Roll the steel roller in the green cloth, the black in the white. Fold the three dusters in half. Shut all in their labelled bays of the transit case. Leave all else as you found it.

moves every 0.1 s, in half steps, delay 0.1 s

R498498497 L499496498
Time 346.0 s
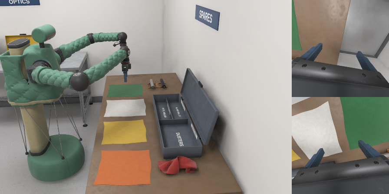C525 R457680726500600500496500600110e392642618 L441679868500600500496500600110e344642948

R507490475500500497500
R522480442501500494500
R532472415501500492500
R534472408500500490500
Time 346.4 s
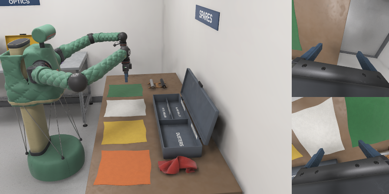C525 R460678718502600500496500600110e390642615 L441679868500600500496500600110e344642947

R534472411500500490500e465496466
R535472412500500490500 L497498500
R535470412500500490500
R535470412500500490500
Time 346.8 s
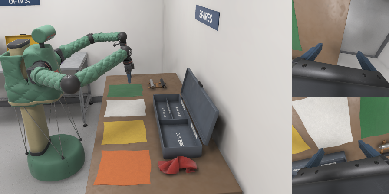C525 R469672698510599501496500600110e379642605 L441679868500600500496500600110e344643948

R533472409500500490500
R532474412500500490500e473498477
R534472411499500488500
R535470410499500488500
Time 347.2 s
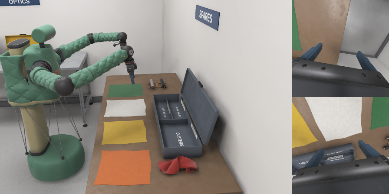C525 R475667681516599501496500600110e374642600 L441679868500600500496500600110e344642948

R534472411500500490500
R535470412500502490500
R535470412500502490500e486496491
R535470412500500490500
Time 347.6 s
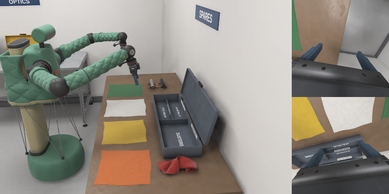C525 R483661663523597501496500600110e368642596 L441679868500600500496500600110e344642948

R534468411499500488500
R532470412499500488500
R533472414500500490500
R535470412500500490500
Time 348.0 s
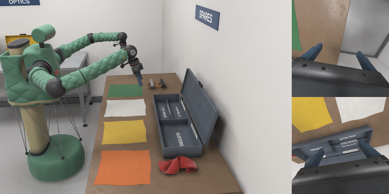C525 R490656644530595501496500600110e364642593 L441679868500600500496500600110e344642948

R526476434e506494505
R509486468499500496500
hold
hold
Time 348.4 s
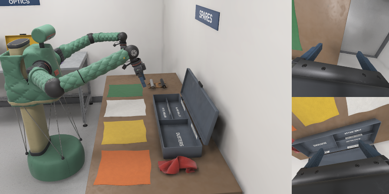C525 R495652633534594502496500600110e363641593 L441679868500600500496500600110e344642948

hold
hold
hold
R495494504
hold
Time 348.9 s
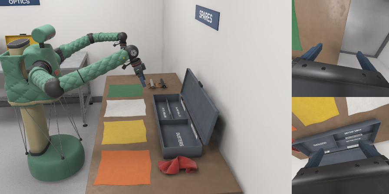C525 R495652633534594501496500600110e363641592 L441679868500600500496500600110e344642947

hold
hold
R492502509500496500500 L507500492500504500500
R483508520498490501493 L516502481500510500494
R468518538495480504500 L528506464500520500500
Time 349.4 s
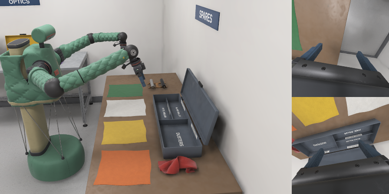C525 R494653634534594502494500600110e362642592 L442679867500600500498500600110e347642946

R458526551494472505488 L540506453500528500489
R449530559494466505500 L550510443500534500500
R446530562495464506494 L553510441499534498484
R445530563495464506500e499508498 L552510442499534498500e574494448
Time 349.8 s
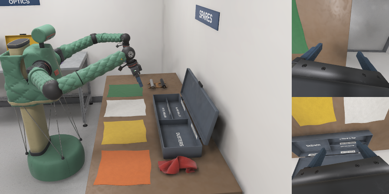C525 R485659645530595504474504596091e359644590 L451681856499600500519500598102e359642939

R444532566495464506494e499508498 L553510441500534497495
R446530565495464506500e503510500 L552510442502534499500
R446532565493464508494e507512502 L553510441500534500495
R446532562493466508500e512510506 L553510444499534498500
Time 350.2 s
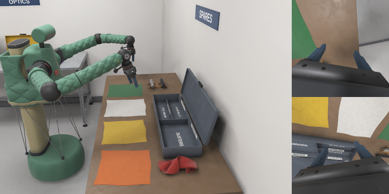C525 R475665657525596507452506587085e357645589 L462684845500600500540500592089e369640931

R446532565495464506494e512508506 L553512441499536498495
R446532562495466506500 L552512442499534498500
R445530563495466506494 L552510442500534500495
R445532563493464508500 L552510442502534499500
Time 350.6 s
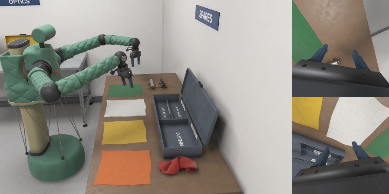C525 R465673669519598508431508572073e357647588 L473687833500600500562500579079e382641920

R447530563495464506494 L552510442500534497495
R446532565495464506500 L553510441499536498500
R446532562494466505494 L553510444499534498495
R445532563492464506500e529504519 L552510442499534498500e555508423
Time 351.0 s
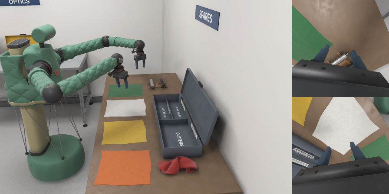C525 R454680682513599508415507552061e359649589 L485689820500600500580500561069e393642907

R446530562493464508494e531502519 L552510442499534498495e552506419
R446528565495464506500e533502521 L553510441499534498500
R445532563495464506494e538512524 L552516442502534499495
R446532562495464506500e539514526 L550526443502534499500
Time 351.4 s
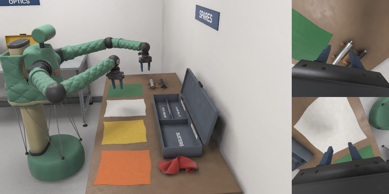C525 R443688695507600505404505528049e363649592 L497692808500600500592500539059e402643893

R448532561495466506495e540512528 L549534444499534498497
R451528556494470505500e539508529 L538550457499530498500
R458520551494472505500 L528550467500522497500
R467516536496480505500 L515546479500514497500
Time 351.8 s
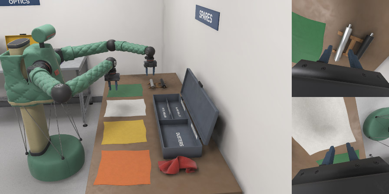C525 R432695707502600502400502504038e370650596 L507699796500600500599501516051e410646879

R481506524500488503500 L509522488499510498500
R490502510500494500500 L502510496
hold
hold
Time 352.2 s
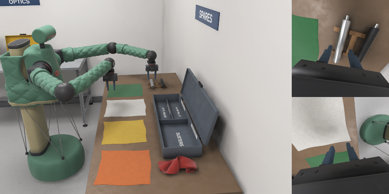C525 R428697712500600500400500493038e373651599 L510706793500600500600500508051e412651875

hold
hold
hold
R497496502 L497494502
L495492504
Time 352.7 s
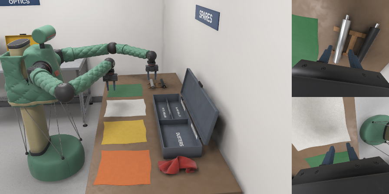C525 R428698712500600500400500493038e373651599 L510707793500600500600500508051e412651875

hold
hold
hold
L498506501
L497516502
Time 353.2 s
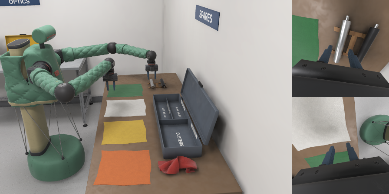C525 R428698712500600500400500493038e373651599 L509706793500600500600500508051e411651875

L497530502
L497540502
L497544502
L497540502
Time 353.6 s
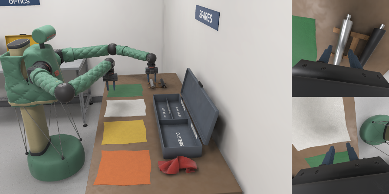C525 R428698712500600500400500493038e373651599 L509714793500600500600500508051e412654875

L498526501
L497516500
hold
L497500502
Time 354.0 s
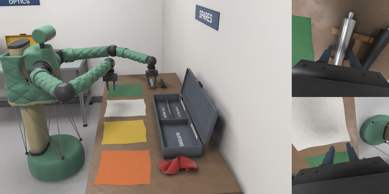C525 R428698712500600500400500493038e373651599 L509719793500600500600500508051e412658875

hold
L498498501500500500460
L498498501500500500460
L497496502500500500460
L497496502500500500460e507502485
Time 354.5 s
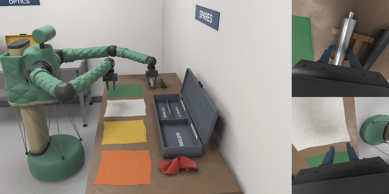C525 R428698712500600500400500493038e373651599 L509720793500600500600500508041e412658875

hold
hold
hold
hold
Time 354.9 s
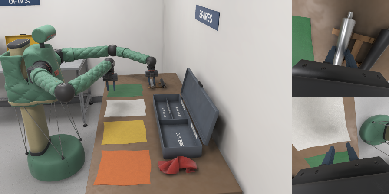C525 R428698712500600500400500493038e373651599 L509720793500600500600500508031e412658875

L498486501
L498472501
L496448501
L487432499
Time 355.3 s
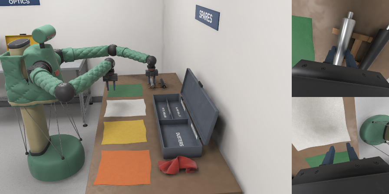C525 R428698712500600500400500493038e373651599 L509715793500600500600500508031e412656875

L466438490e497478502
L443460483e494488512
L429480478e493494515
L423490477
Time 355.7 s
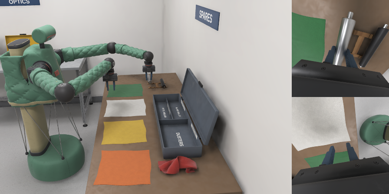C525 R428697712500600500400500493038e373651599 L501707790501600500600499508031e410652879

L423498477
L422498475
L421500476500502500500
L419500475e495508511
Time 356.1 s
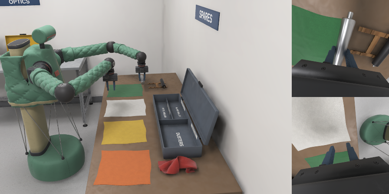C525 R428697712500600500400500493038e373651599 L485707785501600500600499508031e407651885

L422500475e496500508
L423498477
L422500475
L425498476
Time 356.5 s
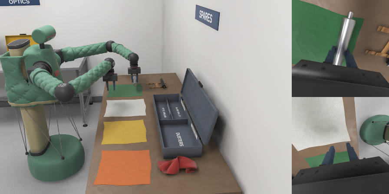C525 R428698712500600500400500493038e373651599 L469707780501600500600499507031e405650889

L422498475500502503500
L422498478e500504503
L423498477e502502496
L423500477e502502496
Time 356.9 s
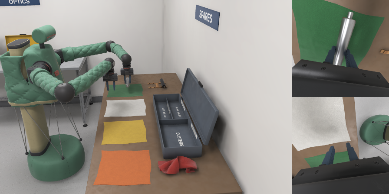C525 R428697712500600500400500493038e373651599 L454708775500600500600500507031e404651891

L423508477
L432512478
L452530486500502500500
L476542495
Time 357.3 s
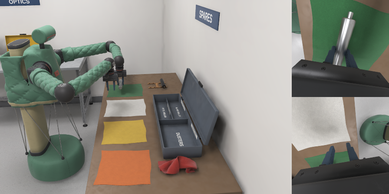C525 R428697712500600500400500493038e373651599 L438712769500600500600500506031e404652891

L490538500
L496522501
L498512501
L498506501
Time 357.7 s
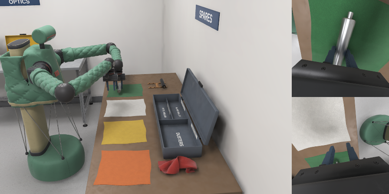C525 R428698712500600500400500493038e373652599 L437719769500600500600500506031e405656890

L498504501
L497504502
L497504502
L500500503
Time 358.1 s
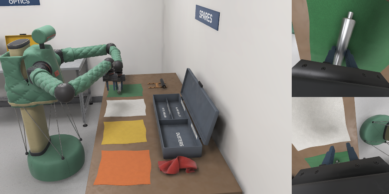C525 R428698712500600500400500493038e373651599 L437721769500600500600500506031e405657890

L500498503
hold
hold
L497498500500500500515
